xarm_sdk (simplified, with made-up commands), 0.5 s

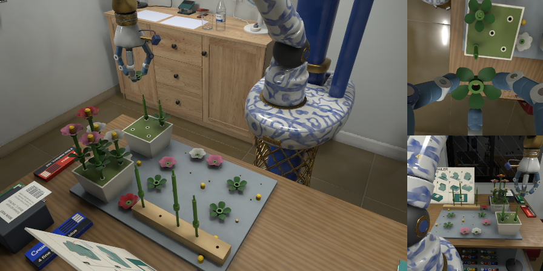R 375 -372 1038, 0 0 -100, 92 -39 0, 44, tips 0 -28 147, 26 15 147, -27 16 146. Base. Camera 968 263 1426, -67 -44 -60, -54 84 -1
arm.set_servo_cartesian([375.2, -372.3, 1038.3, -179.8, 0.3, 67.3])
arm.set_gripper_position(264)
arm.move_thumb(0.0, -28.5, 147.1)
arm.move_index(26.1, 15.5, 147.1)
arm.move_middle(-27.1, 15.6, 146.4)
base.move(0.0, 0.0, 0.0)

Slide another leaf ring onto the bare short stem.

arm.set_servo_cartesian([374.1, -360.5, 994.6, -179.8, 0.2, 67.3])
arm.set_gripper_position(168)
arm.move_thumb(0.0, -25.0, 145.6)
arm.move_index(21.6, 12.5, 145.6)
arm.move_middle(-24.4, 12.6, 145.8)
